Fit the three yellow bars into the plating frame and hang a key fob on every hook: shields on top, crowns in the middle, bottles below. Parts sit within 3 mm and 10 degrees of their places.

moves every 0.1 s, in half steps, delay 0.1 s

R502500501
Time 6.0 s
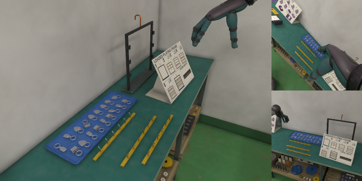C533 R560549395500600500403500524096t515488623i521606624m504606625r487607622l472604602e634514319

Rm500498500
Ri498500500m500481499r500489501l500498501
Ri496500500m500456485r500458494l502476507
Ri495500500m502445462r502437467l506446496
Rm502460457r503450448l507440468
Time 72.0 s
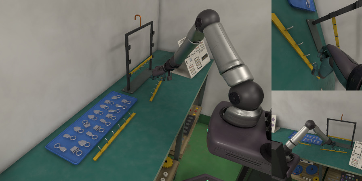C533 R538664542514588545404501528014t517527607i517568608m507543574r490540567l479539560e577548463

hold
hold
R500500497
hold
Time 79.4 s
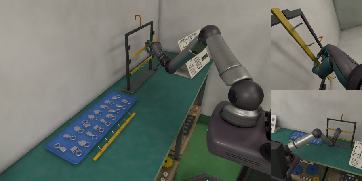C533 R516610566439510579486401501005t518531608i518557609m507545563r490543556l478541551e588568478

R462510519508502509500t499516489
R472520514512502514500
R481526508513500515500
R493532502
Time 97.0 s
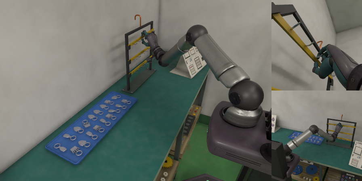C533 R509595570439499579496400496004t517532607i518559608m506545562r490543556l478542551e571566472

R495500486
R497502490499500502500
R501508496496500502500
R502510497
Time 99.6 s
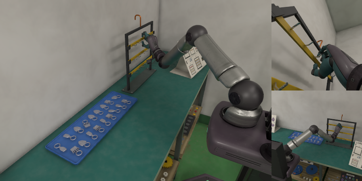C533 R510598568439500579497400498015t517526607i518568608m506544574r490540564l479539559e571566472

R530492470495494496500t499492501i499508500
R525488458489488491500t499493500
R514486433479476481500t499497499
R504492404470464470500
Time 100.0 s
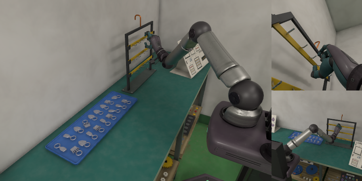C533 R514598564437503578495400500025t517519608i517575608m506544574r490540566l479539560e574560470

R490502379465456460500
R480514363465452457500
R468528356467450457500
R462536357473450456500
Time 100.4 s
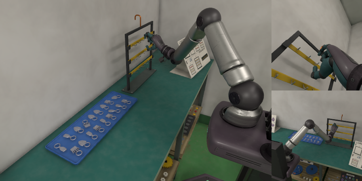C533 R513598546425528560475404514026t516518607i517576608m506544574r490540566l479539560e578544460

R455544359479450456500
R451550361483452457500
R447556363487452457500
R445560366490452457500
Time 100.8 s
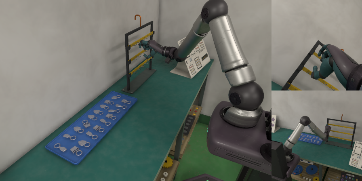C533 R506606523422553534449415516026t516518607i517576608m506544574r490540566l479539560e577535450

R442562369495450458500
R441566371497448458500
R438570374502448458500
R439574377503446460500
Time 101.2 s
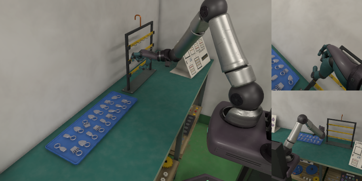C533 R496617500431572511428431502026t516518607i517576608m506544574r490540566l479539560e573533445

R438578378506446459500
R435580381509444459500
R434584383513442460500
R433588385515440461500
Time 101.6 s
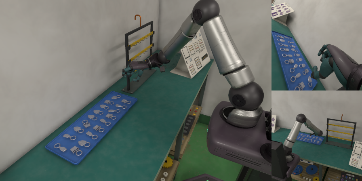C533 R486631480449586495417449476026t516518607i517576608m506544574r490540566l479539560e565535442

R433592387518438461500
R432596389521438460500
R432600395522436462500
R435602401524436463500
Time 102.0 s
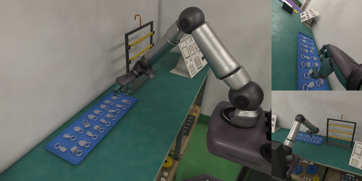C533 R476646461473596490422472444026t516518607i517576608m506544574r490540566l479539560e550543438

R444596416521442466500
R454586429519450472500
R468570450515464481500
R480554470509478489500
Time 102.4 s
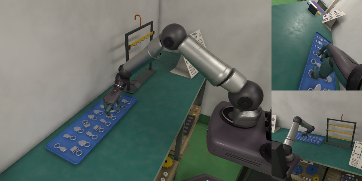C533 R466663446495600496443494418026t516518607i517576608m506544574r490540566l479539560e534556430

R491532485
R499516494501496498500
R501504498
hold
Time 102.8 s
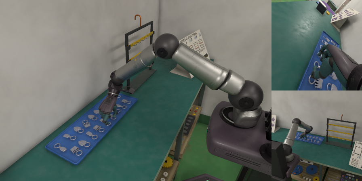C533 R464670442500600500451500413026t516518607i517576608m506544574r490540566l479539560e529563428

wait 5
R503498502
hold
hold
R502508501
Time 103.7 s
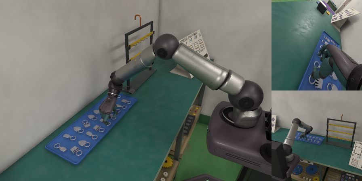C533 R464670443500600500451500413026t516518607i517576608m506544574r490540566l479539560e529563428

R500520500
R498532499
R498534499
R500532500
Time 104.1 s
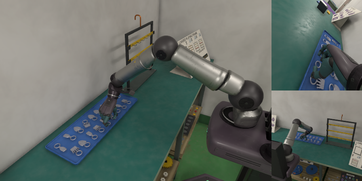C533 R464674443500600500451500413026t516518607i517576608m506544574r490540566l479539560e528565428

R503526500
R504516501
R507510498
R511504496
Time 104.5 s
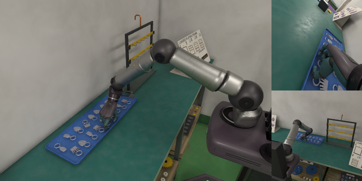C533 R464678443500600500451500413026t516518607i517576608m506544574r490540566l479539560e527568429

R513500493e506492505
R512498494
hold
Rt501500500
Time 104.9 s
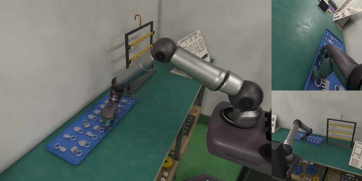C533 R465678442500600500451500413027t515518607i516576608m506544574r490540566l479539560e527567429

hold
Rt502500500i500499500
Ri500499499
R512498494
R523498487
R535498481t503500500
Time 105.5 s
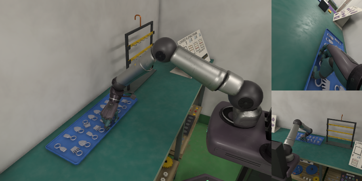C533 R465678442500600500451500413026t515518607i516576607m506544574r490540566l479539560e528567430

R545498474
R553498470i500499500
R559498467t503500499
R565498462
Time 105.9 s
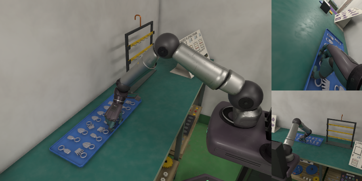C533 R472678438500600500451500413026t516518607i516575607m506544574r490540566l479539560e529562428

R569498460
R573498458
R575498459
R575498459
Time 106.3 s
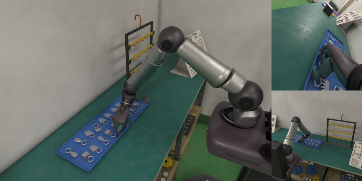C533 R482678432500600500451500413026t517519606i516575607m506544574r490540566l479539560e533556427

R576498458t501499500e527464501
R575498459
R572498460
R567498463
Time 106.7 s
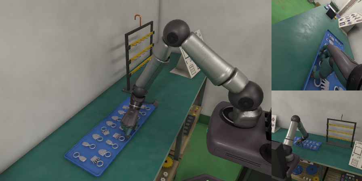C533 R494678425500600500451500413026t517518606i516575607m506544574r490540566l479539560e537550426

R563498465
R557498469
R549498472t501500500
R539498479
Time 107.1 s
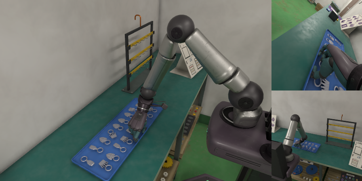C533 R503678420500600500451500413026t517518606i516575607m506544574r490540566l479539560e540546426

hold
R513498493
hold
hold
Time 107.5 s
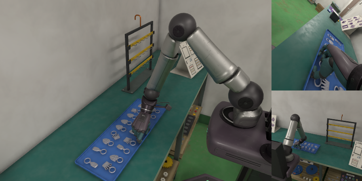C533 R506678418500600500451500413026t517518606i516575608m506544574r490540566l479539560e542544426

R501494498
R499486502i500501500
R496474502
R496464505502500501500t500502500i500499500
R500464510512496504500t499504500i501495499m500500499r500500499l500500499
